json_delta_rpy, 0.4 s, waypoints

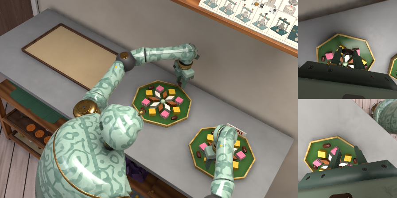R 600 -84 94, -1 0 -100, -99 13 1, 42. L 652 398 93, 0 1 -100, 20 -98 -1, 33. Base. Camera -12 -716 1377, 27 61 -74, 94 -33 8

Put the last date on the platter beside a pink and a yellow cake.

{"right": {"position": {"x": -0.1, "y": 0.4, "z": 0.2}, "rotation": {"roll": -0.1, "pitch": -0.1, "yaw": 0.0}}, "left": {"position": {"x": -0.2, "y": 0.0, "z": 0.2}, "rotation": {"roll": -0.1, "pitch": -0.1, "yaw": 0.0}, "grip": 0.28}, "base": {"forward": 5.4, "left": -10.0, "turn_left": -0.8}}
